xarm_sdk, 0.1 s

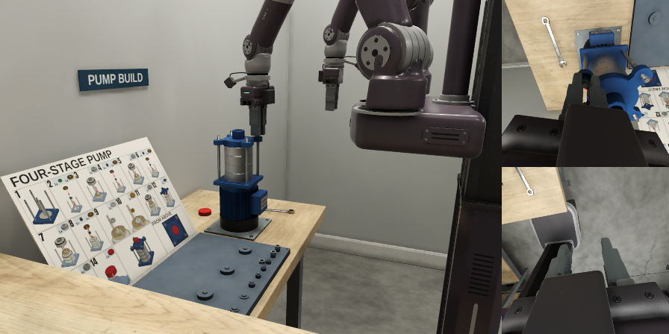R 287 -295 1043, 1 0 -100, 6 -100 0, 44. L 416 9 997, -1 0 -100, 22 98 0, 12. Base. Camera -24 996 1180, 41 -88 -26, -91 -42 0
right.set_servo_cartesian([287.2, -294.6, 1042.6, -179.9, -0.6, 3.3])
right.set_gripper_position(401)
left.set_servo_cartesian([416.3, 8.5, 997.1, -179.9, -0.7, 167.2])
left.set_gripper_position(106)
base.move(0.0, 0.0, 0.0)

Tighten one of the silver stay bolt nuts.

right.set_servo_cartesian([287.3, -294.5, 1042.6, -180.0, -0.6, 3.3])
left.set_servo_cartesian([416.9, 8.6, 997.3, -179.9, -0.7, 168.5])
left.set_gripper_position(242)
